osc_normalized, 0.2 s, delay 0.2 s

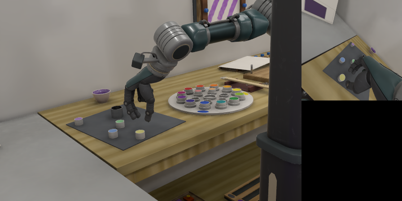R 302 139 64, 0 1 -100, 91 41 1, 27, tips 15 26 124, 23 67 125, 6 68 125, -10 40 66, -21 39 60. Base. Camera -470 439 372, 87 -37 -31, -41 -91 -7

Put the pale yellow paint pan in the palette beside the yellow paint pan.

[-0.004, 0.003, -0.028, -0.005, 0.000, 0.000, 0.44, 0.000, 0.000, 0.000, 0.000, 0.000, 0.000, 0.000, 0.000, 0.000, 0.000, 0.000, 0.000, 0.000, 0.000, 0.000, 0.000, 0.000, 0.000]
